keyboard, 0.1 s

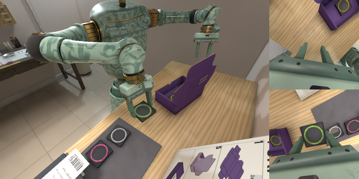R 3 354 318, 13 98 -17, -78 0 -62, 73. L 370 326 680, -6 96 -28, -97 1 24, 45. Base. Camera 475, -4 63 77, 100 7 0

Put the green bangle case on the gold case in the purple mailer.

R> d15 f2 w24 x8
